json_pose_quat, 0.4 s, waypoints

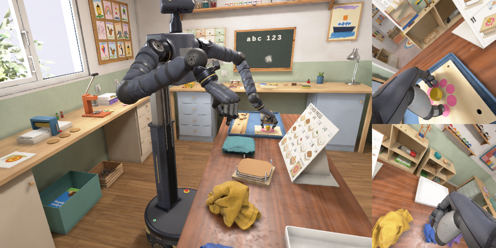R 578 -446 374, 0 -1 -100, 100 0 0, 0, tips 21 44 80, 17 48 125, 6 43 74, -10 40 66, -22 39 60. L 463 438 45, 0 0 -100, -94 -34 0, 50, tips 15 -14 125, 24 -79 125, 6 -79 125, -10 -40 66, -21 -39 59. Base. Camera 888 -1099 629, -55 76 -34, 82 57 -5
{"right": {"position": [0.578, -0.446, 0.374], "rotation": [0.002, 0.707, 0.707, -0.002], "gripper": 0.000, "thumb": [0.021, 0.044, 0.080], "index": [0.017, 0.048, 0.125], "middle": [0.006, 0.043, 0.074], "ring": [-0.010, 0.040, 0.066], "little": [-0.022, 0.039, 0.060]}, "left": {"position": [0.463, 0.438, 0.045], "rotation": [0.001, -0.820, 0.572, 0.000], "gripper": 0.050, "thumb": [0.015, -0.014, 0.125], "index": [0.024, -0.079, 0.125], "middle": [0.006, -0.079, 0.125], "ring": [-0.010, -0.040, 0.066], "little": [-0.021, -0.039, 0.059]}, "base": [0.000, 0.000, 0.000]}

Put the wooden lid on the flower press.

{"right": {"middle": [0.006, 0.044, 0.074], "ring": [-0.010, 0.040, 0.067]}, "left": {"position": [0.463, 0.438, 0.046], "gripper": 0.024, "thumb": [0.015, -0.028, 0.125], "index": [0.024, -0.067, 0.125], "middle": [0.006, -0.066, 0.125], "ring": [-0.010, -0.040, 0.065]}}
